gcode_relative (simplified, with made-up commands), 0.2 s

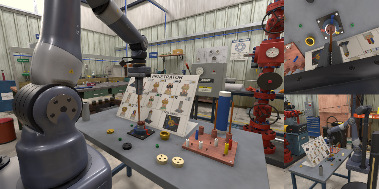R 445 45 215, 0 0 -100, 8 100 0, 5. Base. Camera -39 -364 319, 76 62 -18, 63 -78 -1

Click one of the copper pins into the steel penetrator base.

G91 G1 X-0.2 Y-0.5 Z-6.8 A0.0 B0.0 C0.0 S0.0
